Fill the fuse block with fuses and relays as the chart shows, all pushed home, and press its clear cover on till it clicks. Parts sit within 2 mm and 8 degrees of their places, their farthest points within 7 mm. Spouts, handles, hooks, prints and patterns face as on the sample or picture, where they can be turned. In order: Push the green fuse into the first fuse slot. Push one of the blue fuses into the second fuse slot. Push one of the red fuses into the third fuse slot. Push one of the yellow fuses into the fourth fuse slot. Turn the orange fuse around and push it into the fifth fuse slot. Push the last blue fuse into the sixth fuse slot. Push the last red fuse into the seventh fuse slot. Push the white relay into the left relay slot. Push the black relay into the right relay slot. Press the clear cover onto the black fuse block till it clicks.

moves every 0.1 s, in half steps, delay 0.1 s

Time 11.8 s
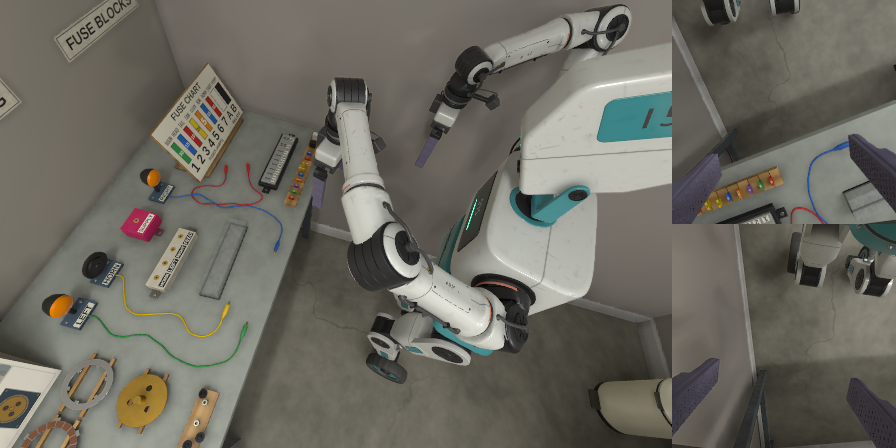C560 R586663407500600500454500411128e656577428 L514659365500600500454500411128e528600291

hold
B500500503
B501500509
B503500519
B504500529
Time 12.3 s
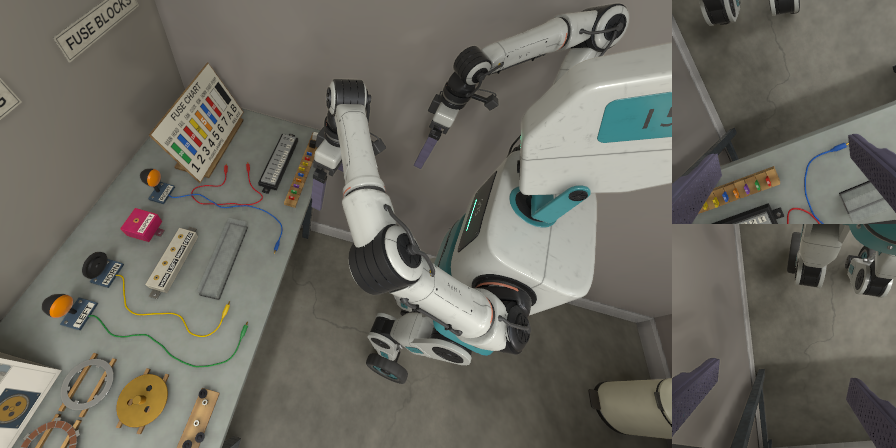C560 R584663407500600500456500410128e654577429 L514659363500600500456500410128e529600290

R498500499 B505500538
L499500497 B506500545
R498500499 B507500553
B507501560
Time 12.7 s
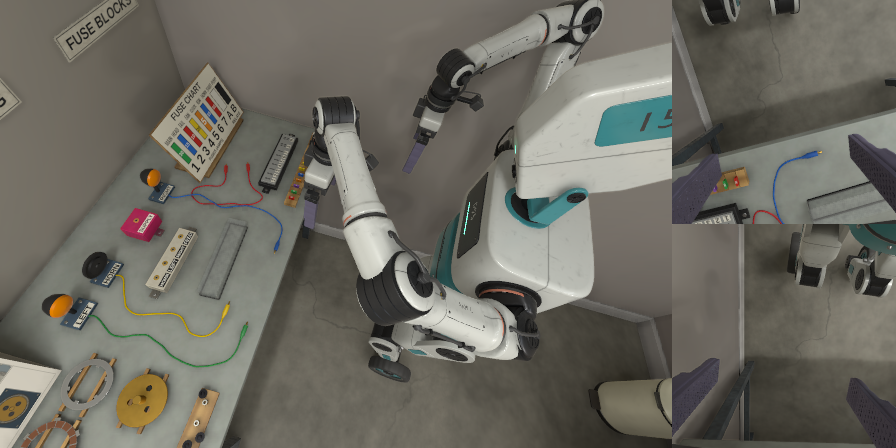C560 R572663401500600500467500405128e641577431 L508659349500600500468500405128e531600280

B508501566
L501500498 B509501571
B510500575
B510500577
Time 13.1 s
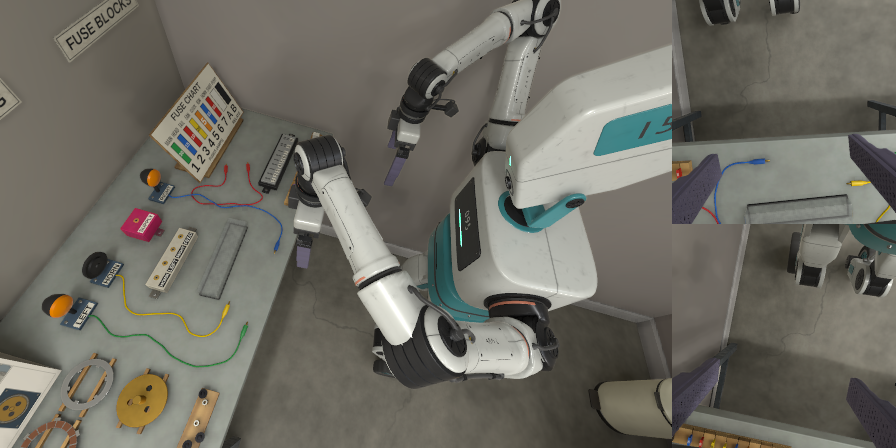C560 R554663388500600500488500401128e616577432 L502659323500600500488500401128e539600262

B510501579
R501500498 L501500498 B510501580
B510501579
B510501577
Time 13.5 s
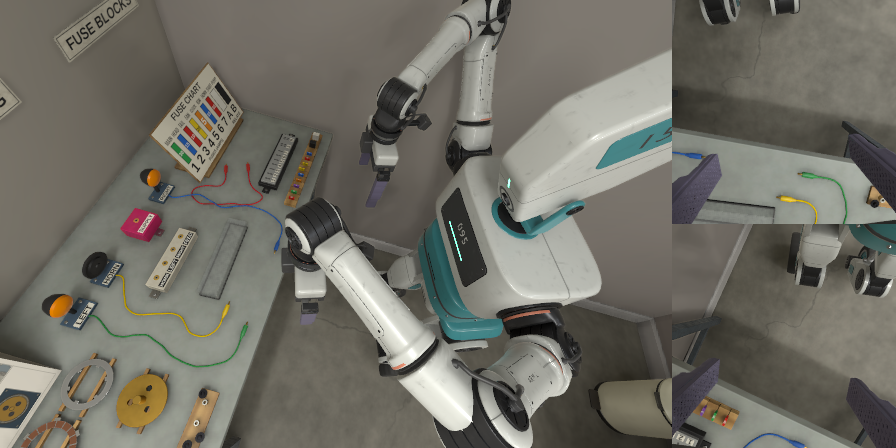C560 R537663369500600500512500401128e587577427 L502659293500600500512500401128e553600243

B509501574
B508501570
B508500565
B508500559
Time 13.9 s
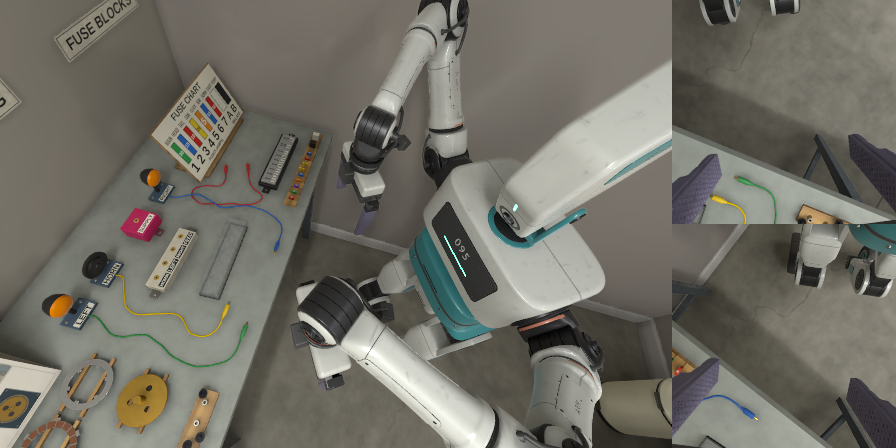C560 R526663348500600500534500406128e561577415 L509659267500600500534500406128e571600228

R499500502 L499500502 B507500552
B506500544
B504500536
L499498502 B503500527
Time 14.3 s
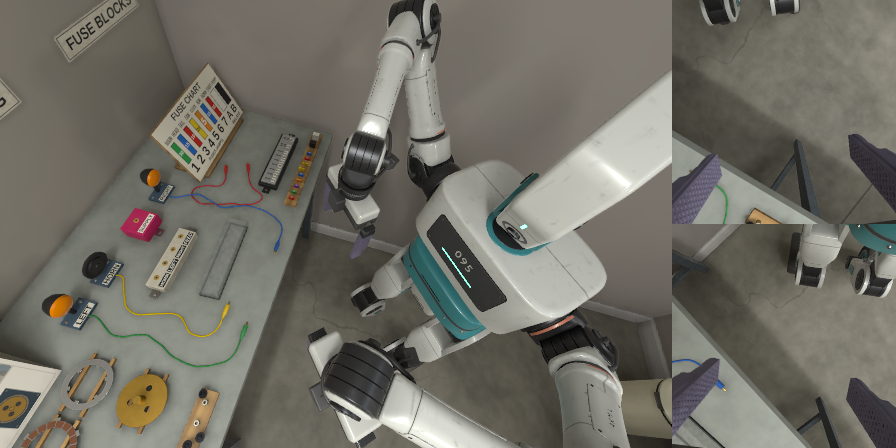C560 R521663333500600501548500412128e544577404 L517659250500600500548500412128e584600221

B502500518
R501500503 L498500504 B501500508
hold
hold
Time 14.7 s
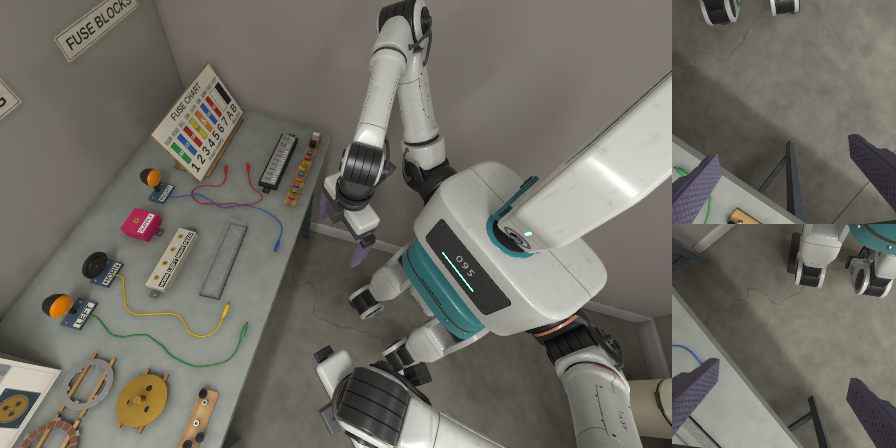C560 R521663329500600500552500415128e539577399 L520659246500600500552500415128e590600219

hold
hold
R497502512500502500460e490514517
R491504529500504500460e478530539
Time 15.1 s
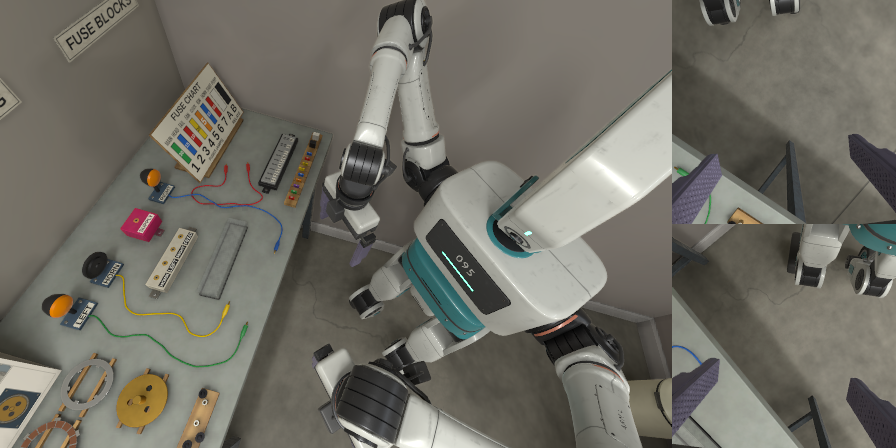C560 R521663329500600500552500414128e539577400 L520659246500600500552500415128e589600219

R483508554500508500460e471552564
R476510577500514500500e486564581
R472512593500520500500
R469512598502522501460
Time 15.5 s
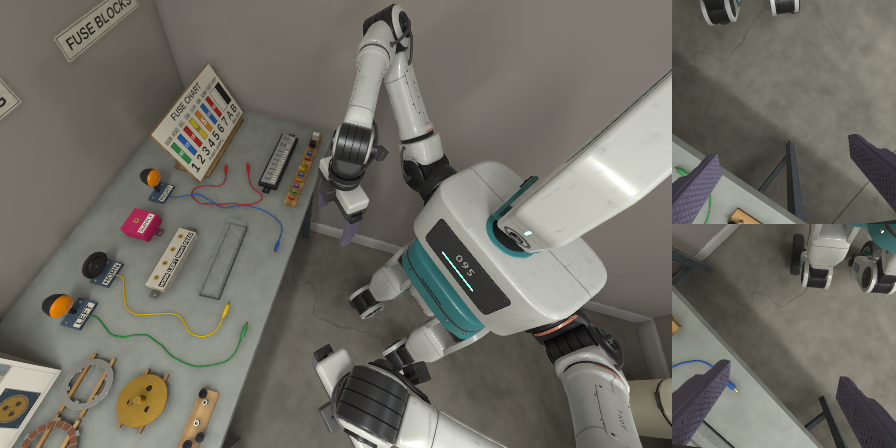C560 R517664343500600499544499410096e535588413 L519659246500600500552500415128e589600219

R470512601504522502460e522574578
R469512602504522502460e527580571
R472512597502522501466e525584562
R473514591503522499500e539554546
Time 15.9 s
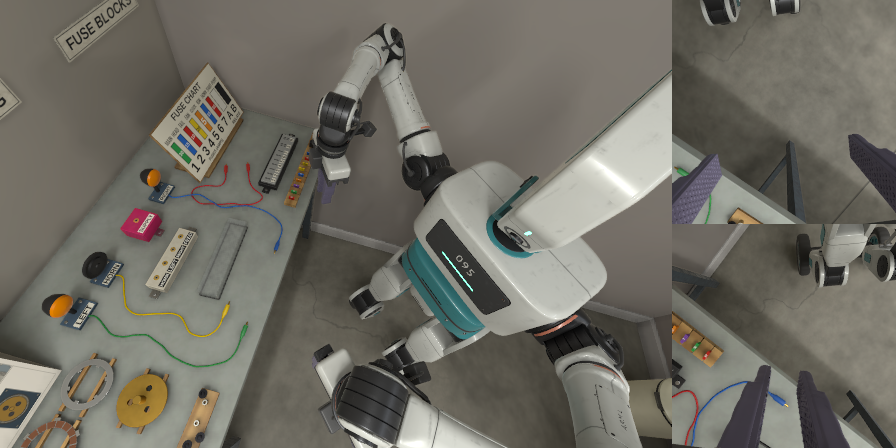C560 R510667365500600499529499404017e539607432 L520659246500600500552500415128e589600219

R472514593504524500500e564514533
R470514601504526502500e578496526
R469518604504526502500e573490517
R469522604502526501500
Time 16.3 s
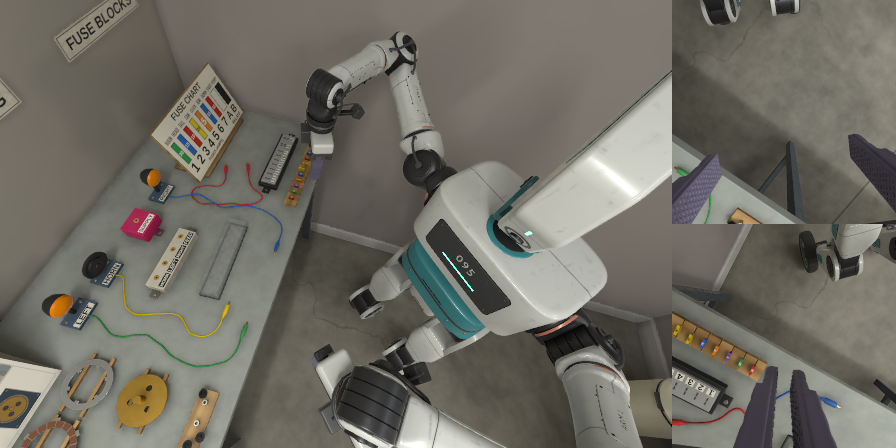C560 R504671385500600499511499401014e551614440 L520659246500600500552500415128e589600219

R469524602502526501500
R469524602502524501500
R470528601502522501500e528506506
R471532599504522502500e519510506
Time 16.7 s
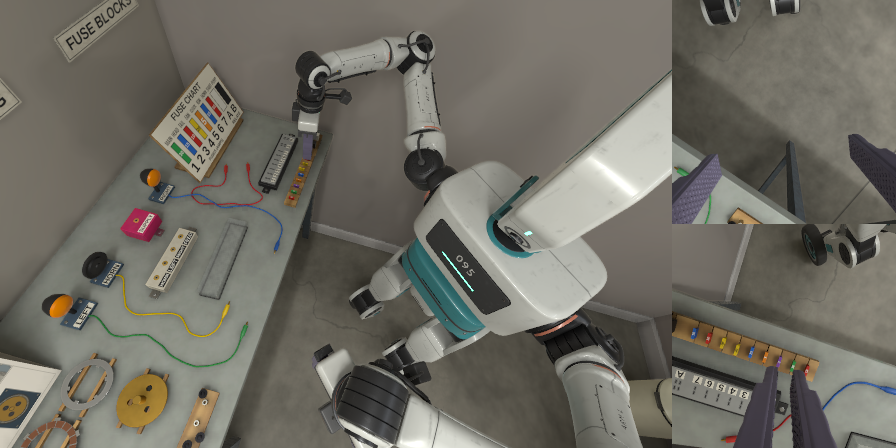C560 R498676407501600499493499400014e563613442 L520659246500600500552500415128e589600219

R471534594504520502500
R474530587502518501500
R481522566502514501500
R487514544501508503500
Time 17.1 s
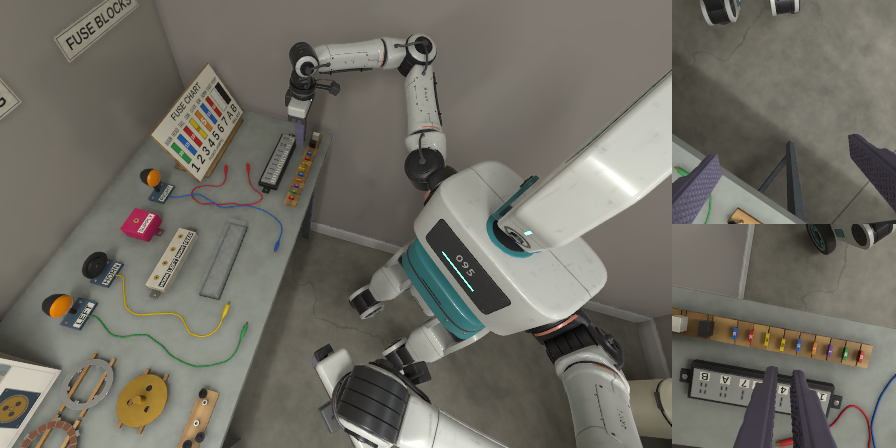C560 R492684426501600499479499402014e565615443 L520659246500600500552500415128e589600219

R494508524502504501500
R499502508502502501500
hold
hold
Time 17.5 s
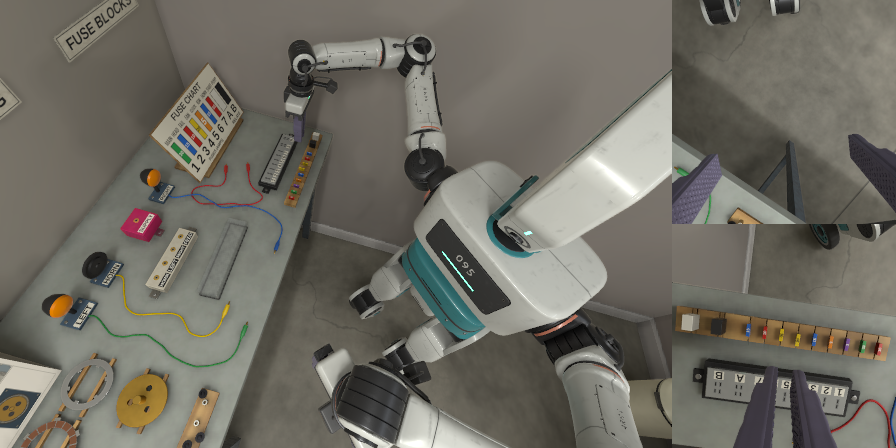C560 R491685430500600500477500403014e565616443 L520659246500600500552500415128e589600219

R498508490
R495520476
R490538454
R487554437
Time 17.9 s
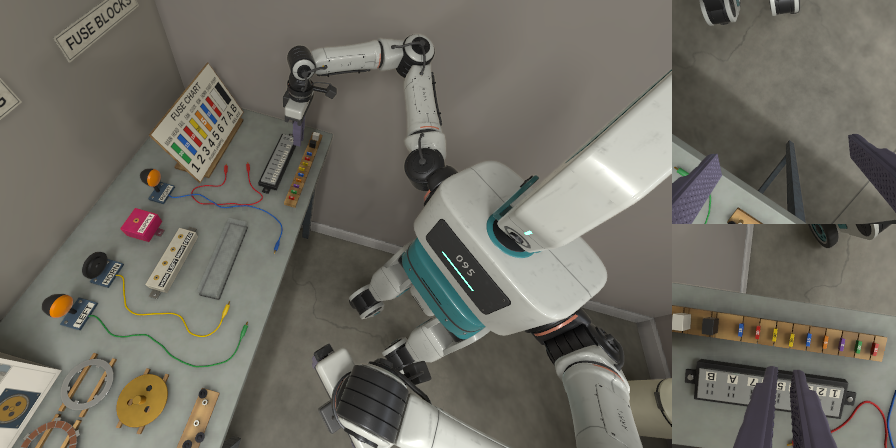C560 R490688426500600500476500403014e564616443 L520659246500600500552500415128e589600219

R485564425
R485566421
R488570420
R491570426
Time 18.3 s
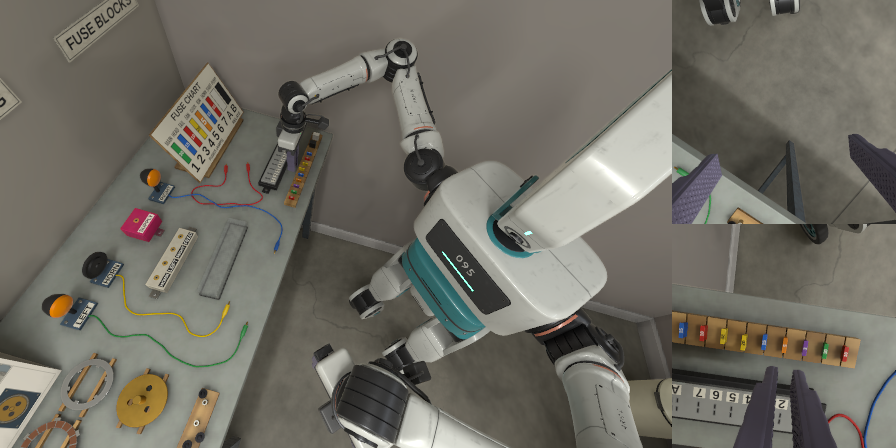C560 R487702410500600500477500403014e554620443 L520659246500600500552500415128e589600219

R503562444
R514552464
R516536483
R514520493
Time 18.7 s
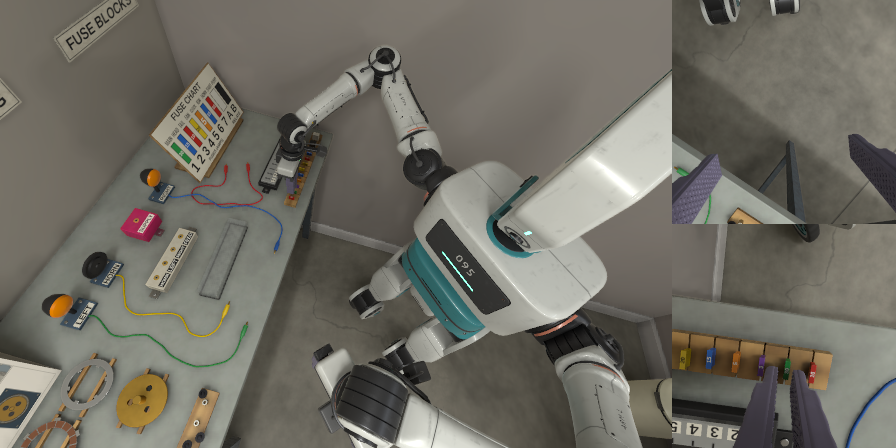C560 R488715399500600500477500403014e545625442 L520659246500600500552500415128e589600219

R508510497
R503502499
hold
hold
R500500500500500500486
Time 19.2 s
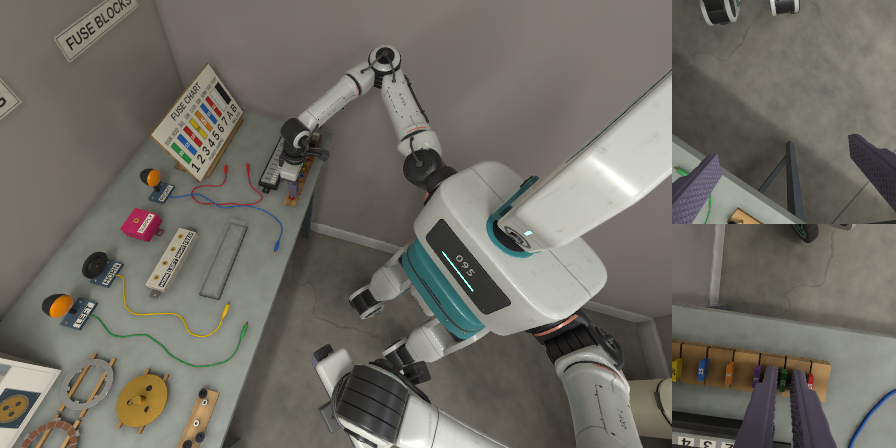C560 R489717398500600500477500403014e545624442 L520659246500600500552500415128e589600219

hold
hold
hold
hold
hold
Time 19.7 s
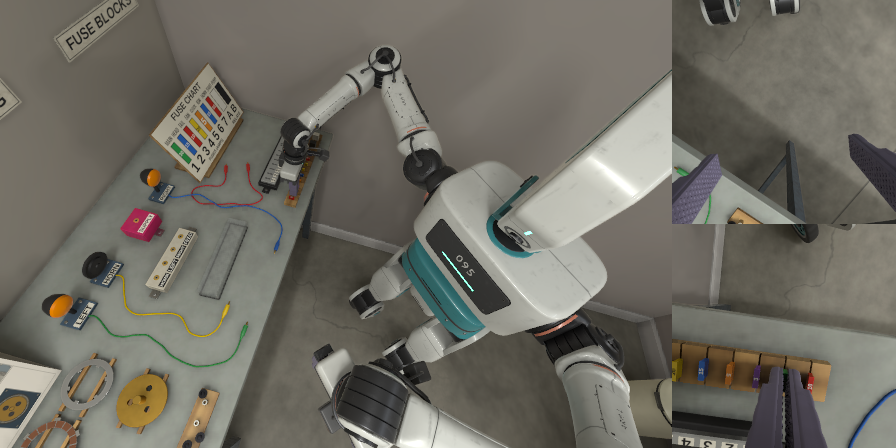C560 R489717398500600500477500403004e545624442 L520659246500600500552500415128e589600219

R495490502
R488480503
R476466509
R463458514
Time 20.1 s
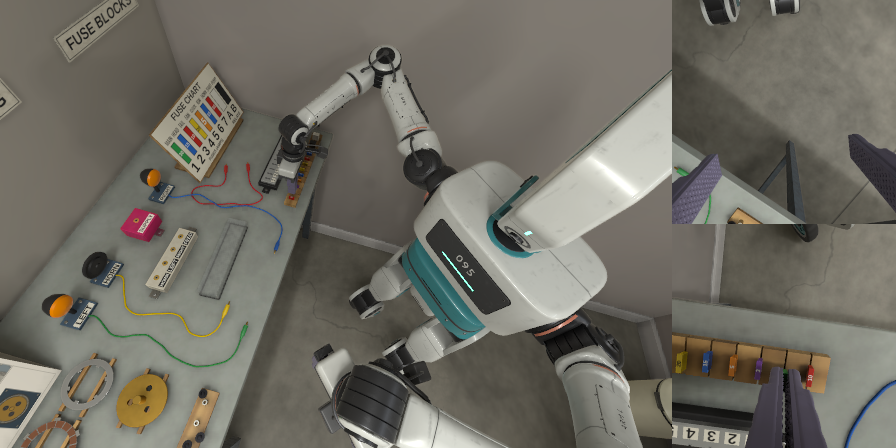C560 R488714399500600500477500403004e545624442 L520659246500600500552500415128e589600219

R444466527
R432484540
R432502540
R437512533
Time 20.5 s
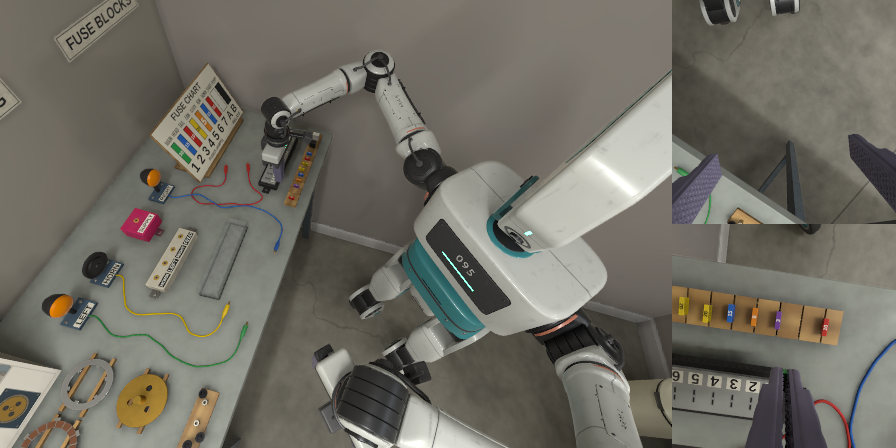C560 R475708406501600499477500403004e541628441 L520659246500600500552500415128e589600219

R453514521
R472514509
R488510503
hold
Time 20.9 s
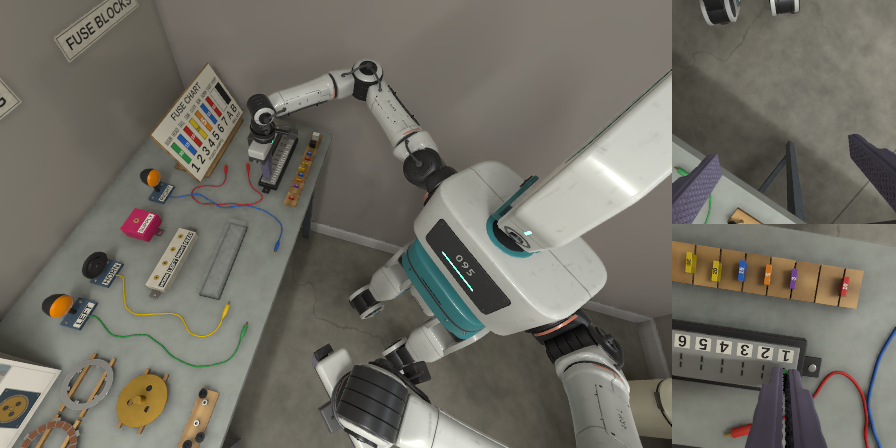C560 R466711409500600500477500403004e535634439 L520659246500600500552500415128e589600219

R499502502
hold
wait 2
R499504497
R499508497
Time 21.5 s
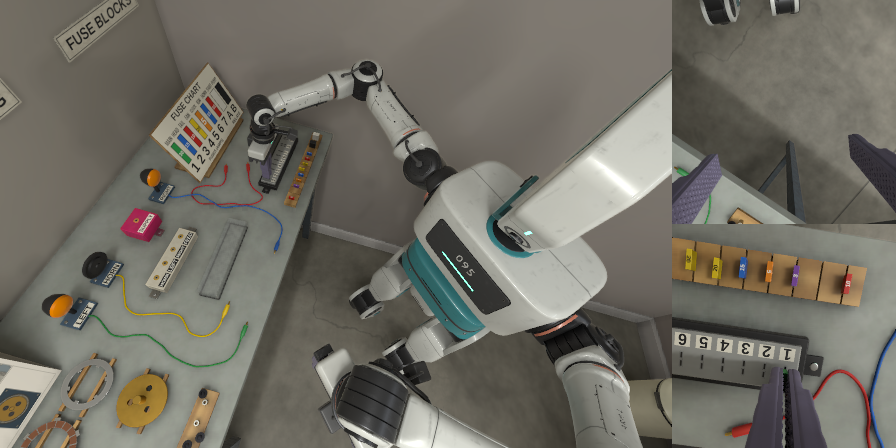C560 R466712410500600500477500403004e535634439 L520659246500600500552500415128e589600219

R500512500
R500514500
R500522500
R500532500
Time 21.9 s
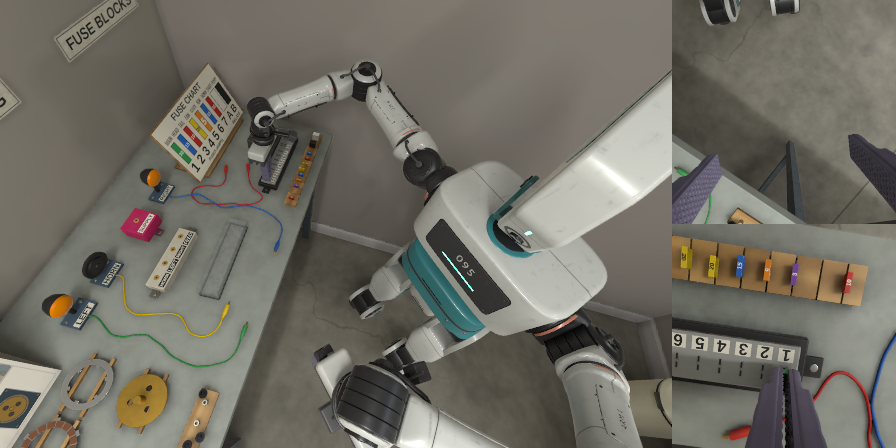C560 R466713409500600500477500403004e534634438 L520659246500600500552500415128e589600219

R499538502
R500538500
hold
R500536500
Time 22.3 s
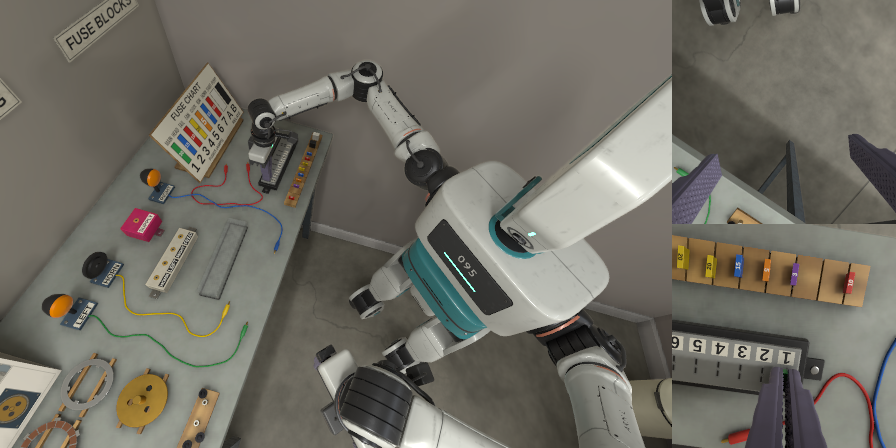C560 R466715410499600500476500403004e534634438 L520659246500600500552500415128e589600219

R500520500
R500506500
R500502500
hold
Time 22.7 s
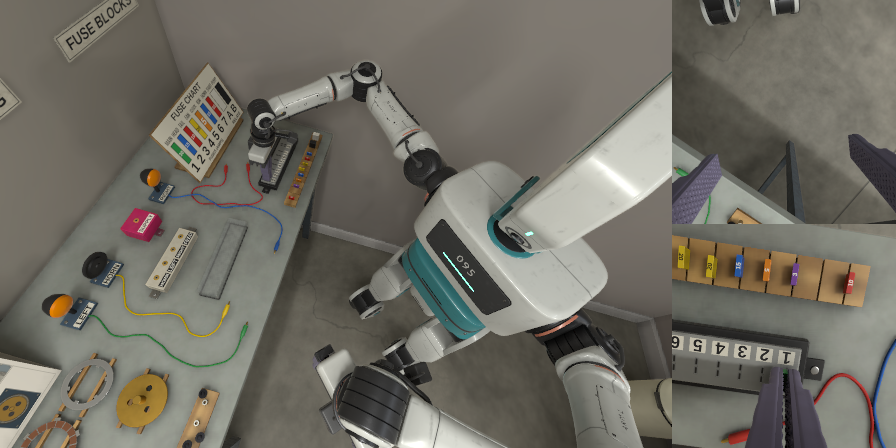C560 R466715410500600500477500403004e534634438 L520659246500600500552500415128e589601219

hold
hold
R500502500500500500510
hold
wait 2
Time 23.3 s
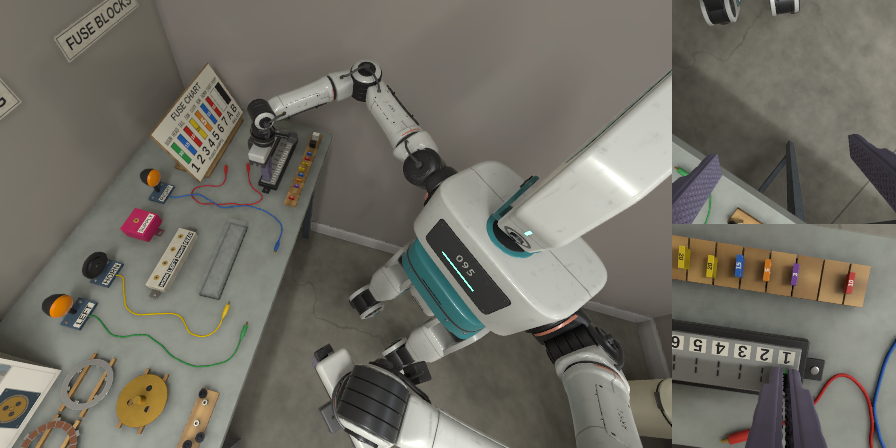C560 R466715410500600500477500403004e534634438 L520659246500600500552500415128e589600219

hold
hold
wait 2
R507490499
R521480498
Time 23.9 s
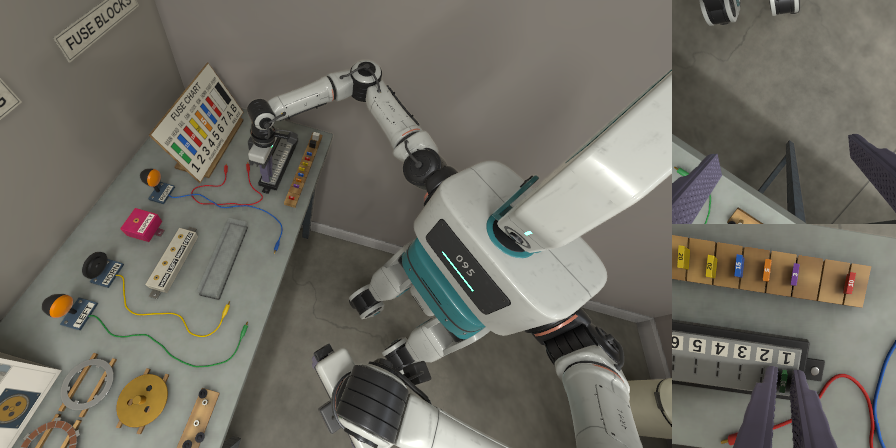C560 R466715409500600500477500403014e534634438 L520659246500600500552500415128e589600219

R543476506e537470515
R564480520e557456519
R581492534e575444518
R589508542
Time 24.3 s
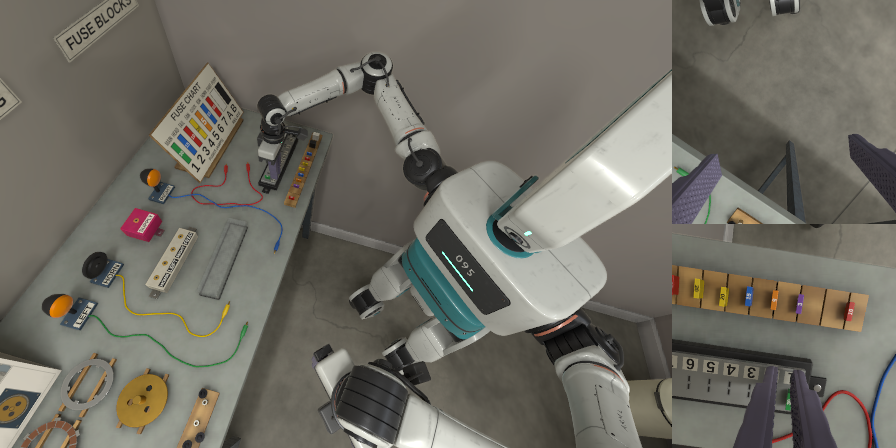C560 R475711411500600500477500403014e542627441 L520659246500600500552500415128e589600219

R574522531
R555530514
R536528503
R520520500
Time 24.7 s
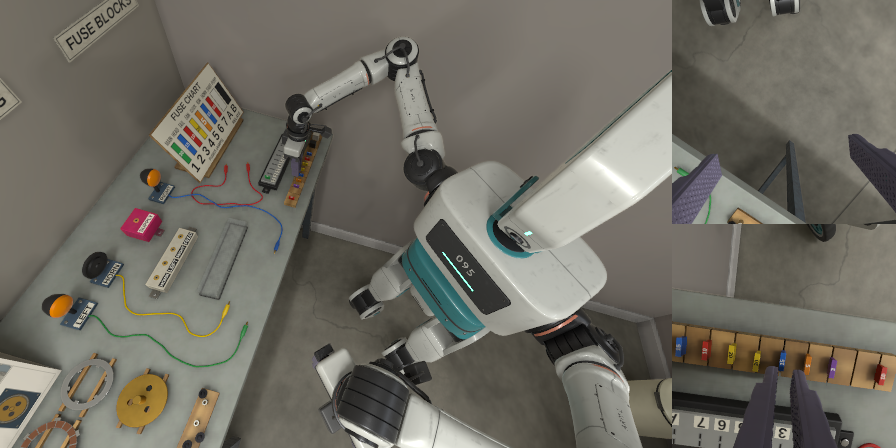C560 R491715417499600500477500403014e556618443 L520659246500600500552500415128e589601219

R507510499
hold
hold
R500500500
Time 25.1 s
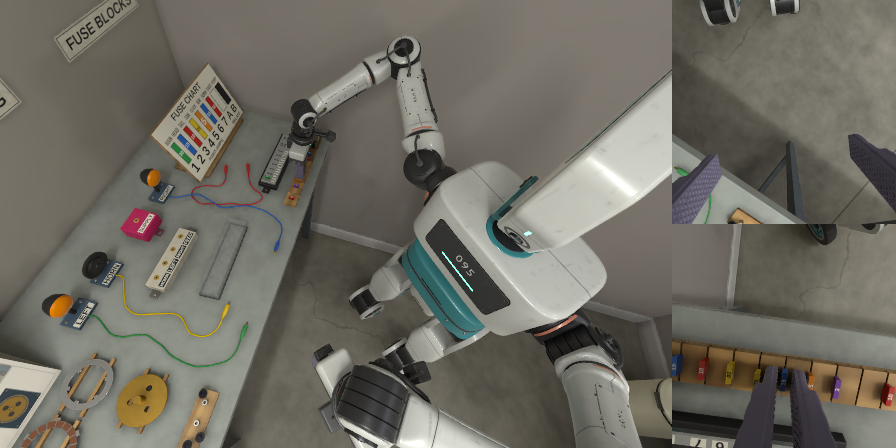C560 R494717417500600500477500403014e557617443 L520659246500600500552500415128e589601220

R500500500500500500486
hold
hold
hold
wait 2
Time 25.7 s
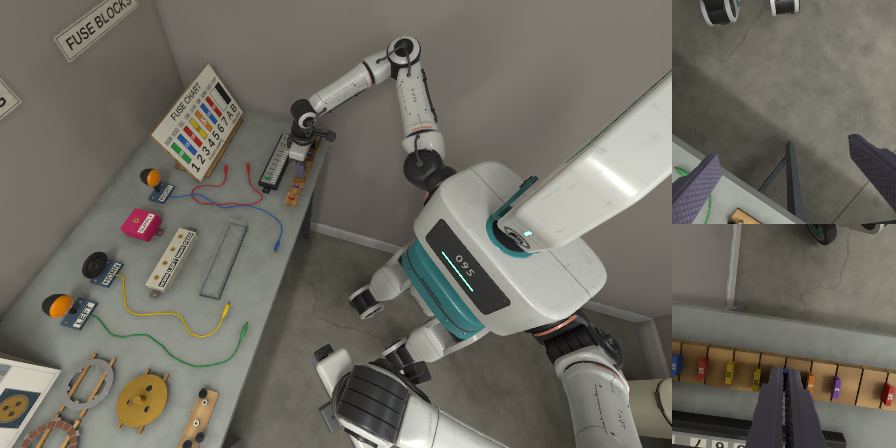C560 R494717417500600500477500403004e557617443 L520659246500600500552500415128e589601219

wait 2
R495490502
R488478503
R475466502
R459458499
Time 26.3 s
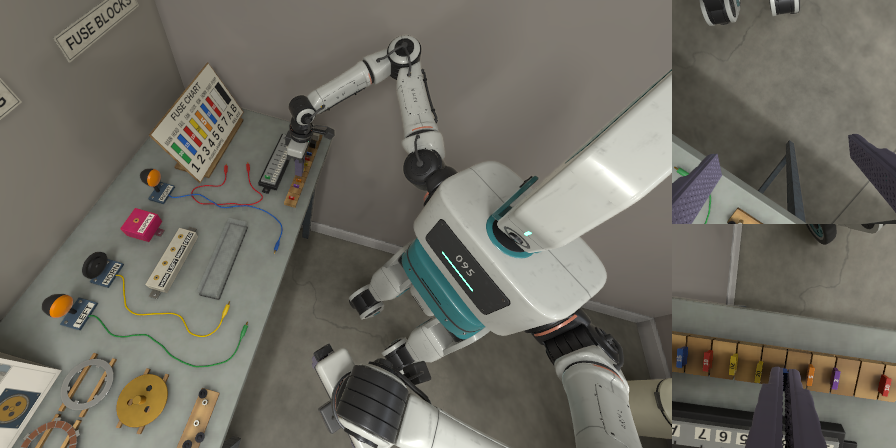C560 R492714418500600500477500403004e557617443 L520659246500600500552500415128e589601219

R436468491
R420486482
R420502484
R428512490
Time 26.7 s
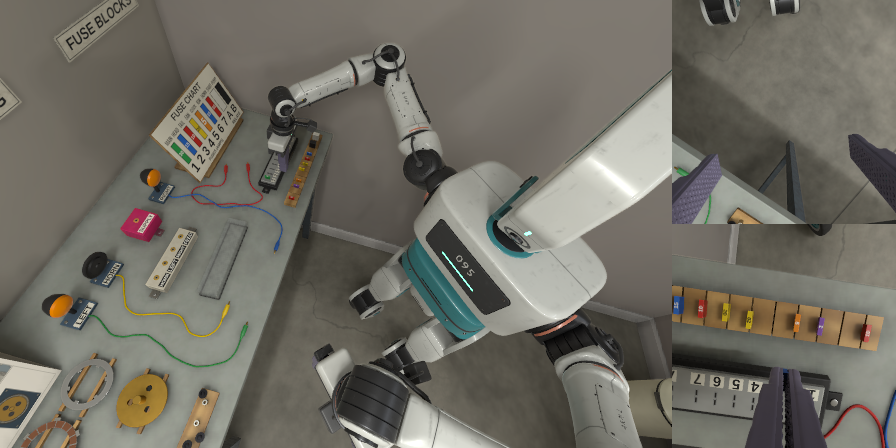C560 R477708415500600500477500403004e547623442 L520659246500600500552500415128e589601219

R449514497
R469512501
R485508504
R497506503
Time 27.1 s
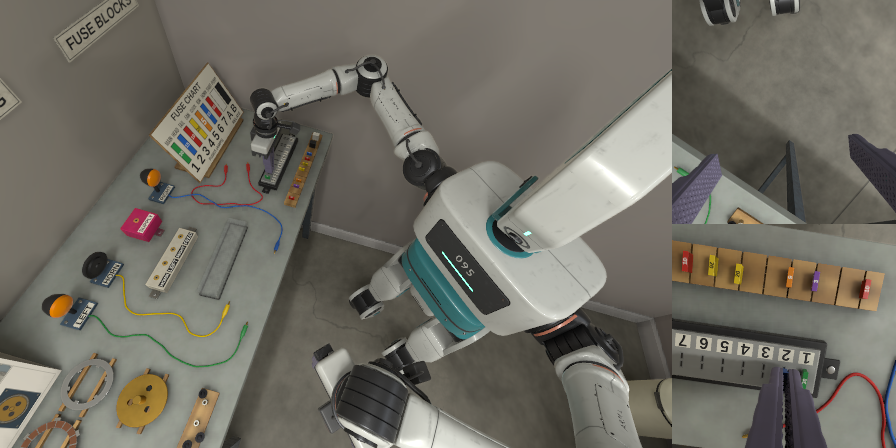C560 R467711415500600500476500403004e538631440 L520659246500600500552500415128e589601219

R500504500
hold
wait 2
R500504500
R500508500
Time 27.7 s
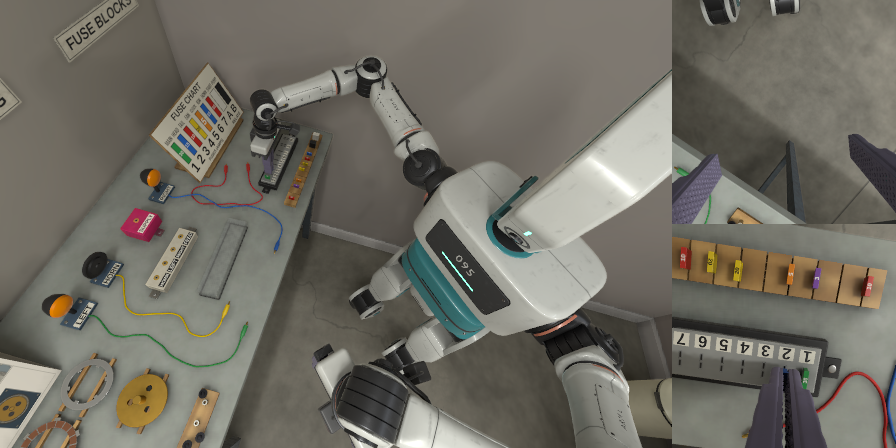C560 R467712415500600500477500403004e537631439 L520659246500600500552500415128e589601219

R500510500
R500514500
R500520500
R500530500
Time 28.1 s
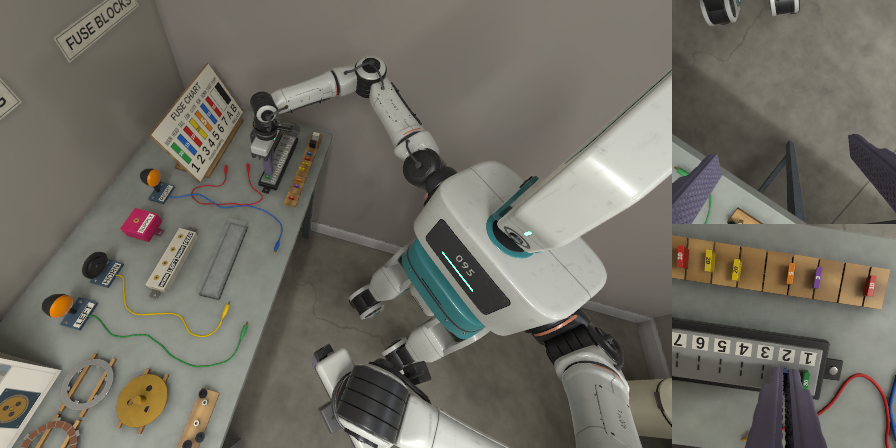C560 R467714415500600500477500403004e537632439 L520659246500600500552500415128e589601219

R500536500
R500536500
R500538500
R500536500
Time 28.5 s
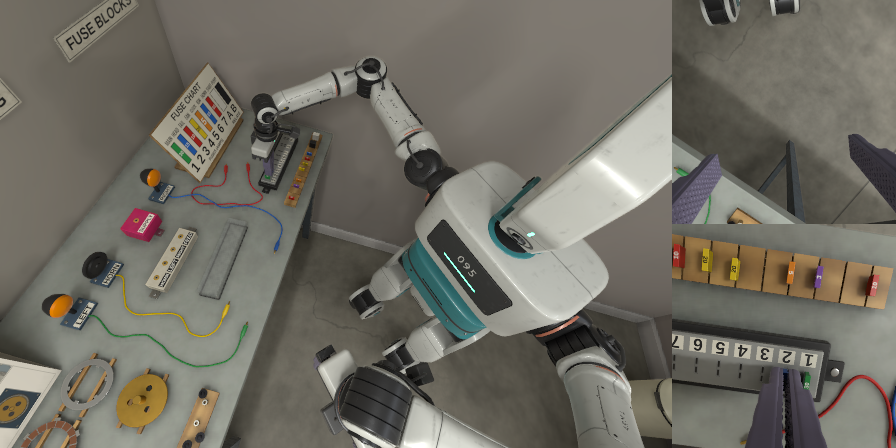C560 R467715415499600500476500403004e536632439 L520659246500600500552500415128e589600219

R500520500
R500504500
R500500500
hold
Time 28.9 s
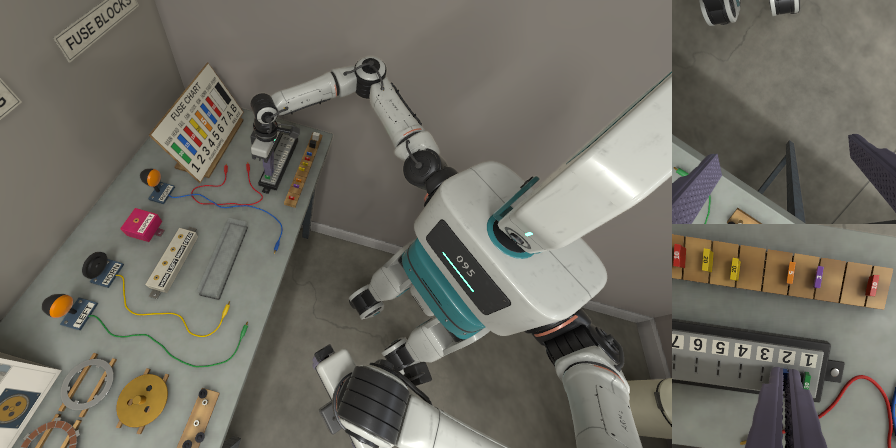C560 R467715415500600500476500403004e537632439 L520659246500600500552500415128e589601219

hold
hold
R500500500500500500510
hold
hold
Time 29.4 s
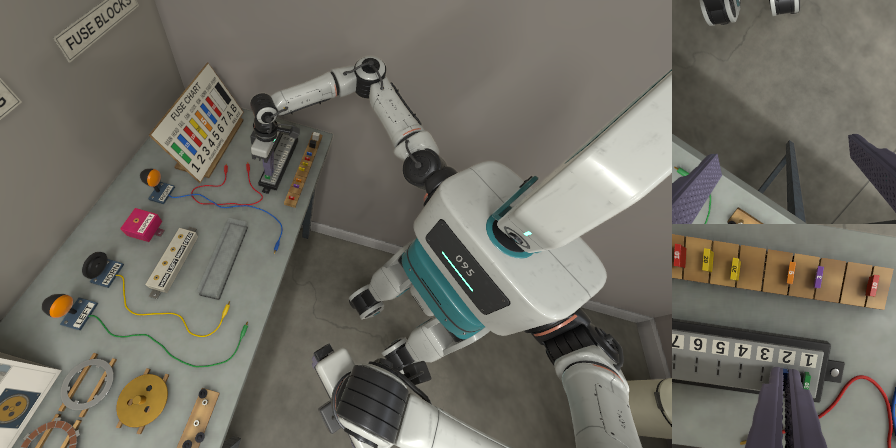C560 R467715415500600500477500403004e537632439 L520659246500600500552500415128e589601220

hold
hold
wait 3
R507492499
R516484494
